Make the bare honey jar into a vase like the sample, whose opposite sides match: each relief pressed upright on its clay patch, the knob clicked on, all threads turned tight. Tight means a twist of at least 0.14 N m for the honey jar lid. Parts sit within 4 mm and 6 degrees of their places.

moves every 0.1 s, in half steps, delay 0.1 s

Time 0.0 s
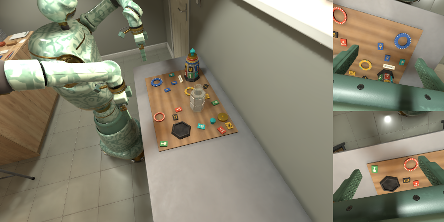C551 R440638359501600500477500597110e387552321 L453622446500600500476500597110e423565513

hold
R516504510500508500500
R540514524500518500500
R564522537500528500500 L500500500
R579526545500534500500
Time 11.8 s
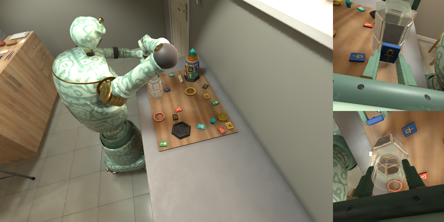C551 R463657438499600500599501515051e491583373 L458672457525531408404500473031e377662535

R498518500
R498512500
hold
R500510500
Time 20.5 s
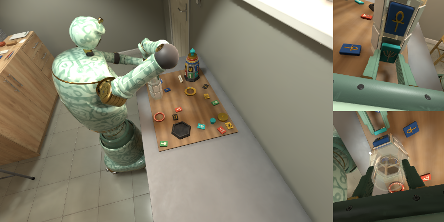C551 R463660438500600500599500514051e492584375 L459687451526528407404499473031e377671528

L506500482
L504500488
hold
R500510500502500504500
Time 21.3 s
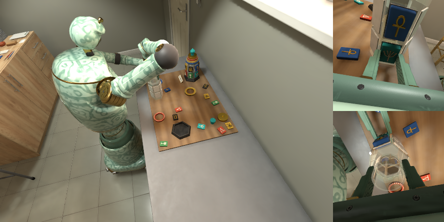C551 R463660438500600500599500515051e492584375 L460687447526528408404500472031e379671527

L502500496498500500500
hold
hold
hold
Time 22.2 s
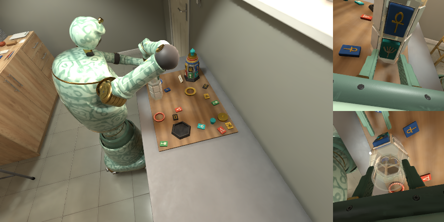C551 R463660437500600500599500514051e492584374 L459687452527527407404500472038e376671529

hold
hold
R498512502500500502527 L500500500500500500540
hold
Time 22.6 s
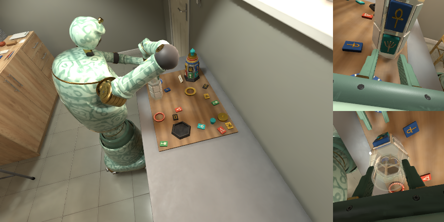C551 R463660437500600500599500514051e492584375 L458687454526527407404500473038e375670529

R500512502
hold
R498492498 L498496502504500500500
R500446500e490482484 L496474516520500506500
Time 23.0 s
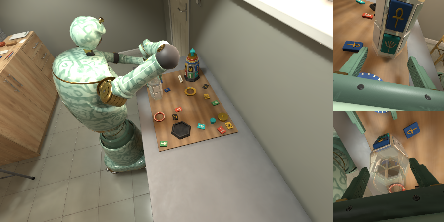C551 R463662438499600500599501514078e492585375 L458687454526527407404500472078e375670529

R504400500500504502500e480466470 L494448526536500512500
R512408486500530504500e481472454 L496420516546500513500
R526448468500560508500e493496440 L500406500548502513500
R553486443500574510500e503522414 L508400484548502513500
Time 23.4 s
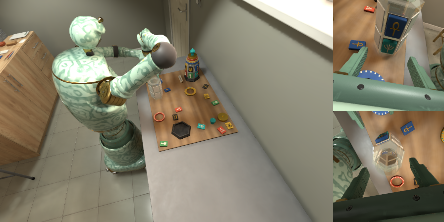C551 R464647437498600501600502506078e489580369 L457677458524548416404500472078e380656536

R571506423498572512500e505538394 L512398472546500513500
R577518413498564510500e501550392 L512400460546500513500
R579526413496556508500e495554400 L513402456546500511500
R579534415496550508500e489556410 L515410452548500513500
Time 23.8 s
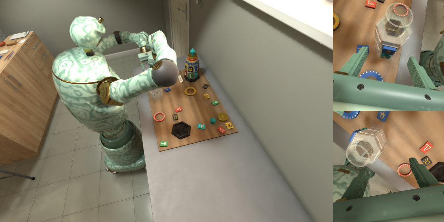C551 R477646423490599504589510456078e490587349 L459656452517576437404500473078e397629535

R579538415496548508500e485558420 L517420450550500513500
R579540415494546506500e483556430 L515448448558502515500
R577542415494544506500e481554440 L513480454562502517500
R577544417494542506500e483556450 L508516472554500515500
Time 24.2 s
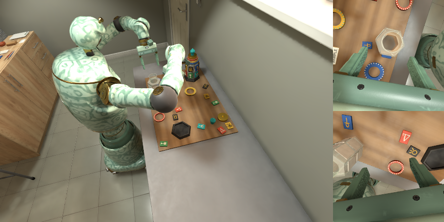C551 R494654405485599506567514428078e487599331 L462641442508595470404500473078e413600515

R577546417492542506500 L502538490540500510500
R577550421492544508500 L500532500522500506500
R577552421492546508500
R573556419490548508500 L498500500
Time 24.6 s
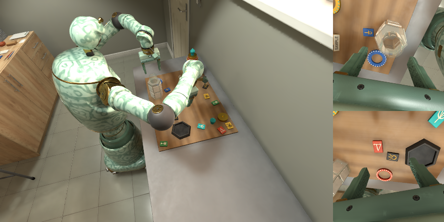C551 R510664388480598507540515410078e483610322 L464646438499600500404499473078e420591496

R571560421488552508500
R569566425486560512500
R563570431484566512500
R541562452484560512500
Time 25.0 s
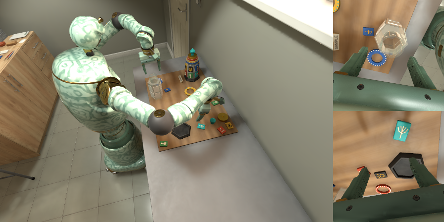C551 R523675373476597509508511401078e483614321 L463646438499600500404499473078e420591496

R520546474486548510500
R506524490490528504500
hold
hold
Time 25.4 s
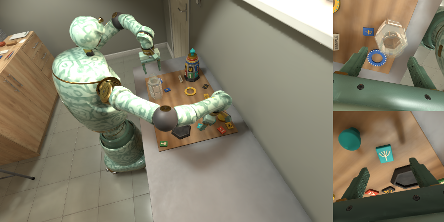C551 R531687365470595510467500406078e486614325 L464646438499600500404499473078e420591496

hold
hold
hold
L498498500
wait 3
R496526506502500502467e506512504 L496508490500502498500
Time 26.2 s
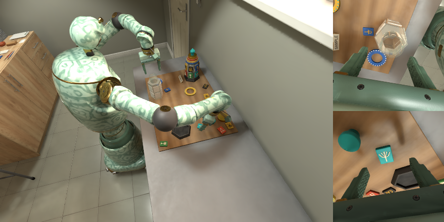C551 R531687365471595510467500406078e486614325 L463646438499600500404499473078e420591496

R494548510 L492520482498502496500
R494548508 L494534484
R496528506 L498540494
R496514500 L496546498
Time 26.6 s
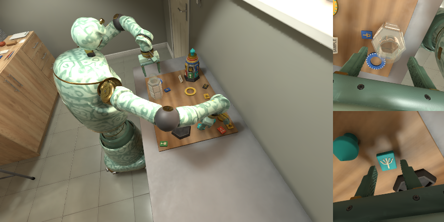C551 R530693366470595511467500406045e488617326 L463649436501600499403500474078e421593496

R498504500 L498546500
L500538500
L500524500
L498510500
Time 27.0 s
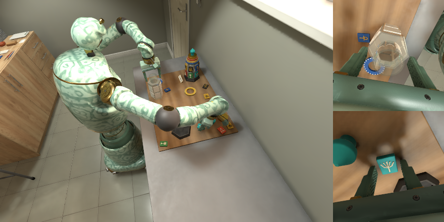C551 R530696366470595511467500406045e488617327 L462658435501600499403500474078e423599497

hold
hold
R500498500500500500460 L500500500500500500460
R500498500500500500460 L498500500500500500460
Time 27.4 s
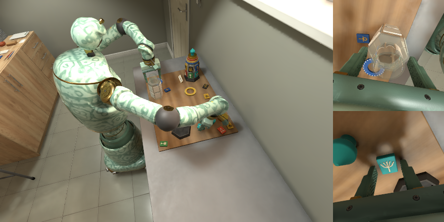C551 R530696366470595511467500406045e488617327 L462660435501600499403500474078e423600497

R498500500500500500469 L498498500500500500460
L498498500500500500460
R498496500 L498494500500500500490
R500474500 L498468500502500500490
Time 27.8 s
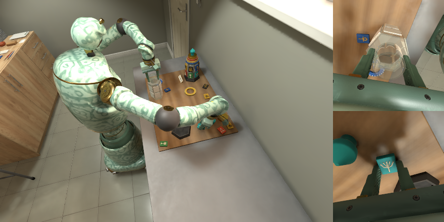C551 R530696366470595511467500406031e488617327 L463660435501600499403500474052e423600497

R498452500504496502500 L498442502500496500490
R492448506518472504500 L494448510500474500500
R484458516532446508500 L488470524500448500500
R474468536546428507500 L480500542500430500500
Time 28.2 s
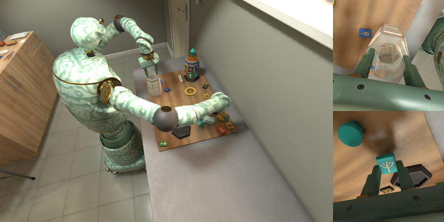C551 R529688367467593515479508402031e487615325 L462652437500600500408500462052e421595497

R461474552554420507500 L477518552500424500500
R445480569562418503500 L480526542500436500500
R437488581566420499500 L488524524502452500500
R429498591570424497500 L494522508502474500500
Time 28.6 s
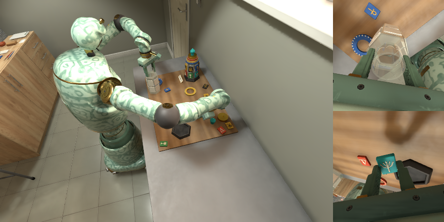C551 R520683379452584527533545417031e488614327 L458656446501600500436500423052e418597506

R421502599574428495500 L496522500
R417506605576432493500e514502524 L498520500
R415510605576438489500e522490540 L498516500
R415512605578442487500e527490552
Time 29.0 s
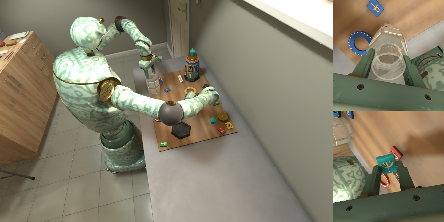C551 R504684400438569538566572476031e491616331 L458660446501600500442500418052e418600507

R417514601582446485500e529494560
R419514597586450483500e527498562
R421514591588454481500e527510568 L498510498
R425510581590458477500e523516564
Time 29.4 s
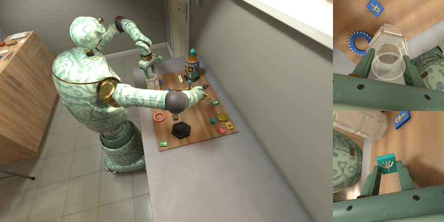C551 R489686419429554546570561537031e497614344 L458661447501600500442500418052e418600508

R433506569590462477500e519524558
R451502549576472479500e510530532
R468500528556482485500e506528518
R484498512530492492500
